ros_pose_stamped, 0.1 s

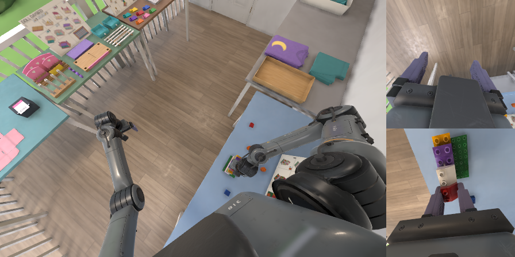R 91 -253 907, 0 0 -100, -91 -41 0, 31. L 607 188 980, 0 0 -100, 0 -100 0, 94. Base. Camera 205 -28 1731, 27 -17 -95, -53 -85 0
right_pose: {position: {x: 0.0906, y: -0.2526, z: 0.9074}, orientation: {x: 0.839, y: -0.544, z: 0.000, w: 0.001}}
right_gripper: {position: 0.0312}
left_pose: {position: {x: 0.6068, y: 0.1883, z: 0.9795}, orientation: {x: -1.000, y: 0.000, z: 0.000, w: 0.000}}
left_gripper: {position: 0.0940}
base: {forward: 0.0000, left: 0.0000, turn_left: 0.000}

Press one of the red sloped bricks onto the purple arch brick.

right_pose: {position: {x: 0.0900, y: -0.2535, z: 0.9025}, orientation: {x: 0.839, y: -0.544, z: 0.000, w: 0.001}}
right_gripper: {position: 0.0000}
left_pose: {position: {x: 0.6068, y: 0.1882, z: 0.9795}, orientation: {x: -1.000, y: 0.000, z: 0.000, w: 0.000}}
base: {forward: -0.0001, left: 0.0000, turn_left: 0.000}
